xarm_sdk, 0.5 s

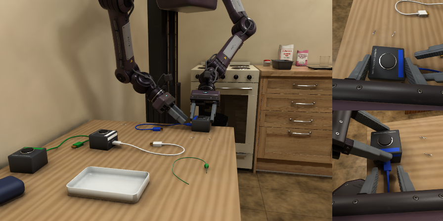R 193 -260 36, 71 29 -64, 38 -92 1, 36. L 257 -230 43, 28 -71 -64, -93 -38 1, 65. Base. Camera 741 -1051 306, -61 76 -24, 78 62 -1
right.set_servo_cartesian([192.5, -260.5, 36.1, 179.5, -49.9, 22.8])
right.set_gripper_position(277)
left.set_servo_cartesian([256.9, -230.3, 42.9, 179.3, -50.1, -67.3])
left.set_gripper_position(499)
base.move(0.0, 0.0, 0.0)

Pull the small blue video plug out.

right.set_servo_cartesian([210.4, -252.3, 19.2, 179.6, -49.7, 22.6])
left.set_servo_cartesian([257.0, -230.5, 42.4, 179.5, -50.0, -67.5])
left.set_gripper_position(423)
base.move(0.1, 0.0, 0.0)
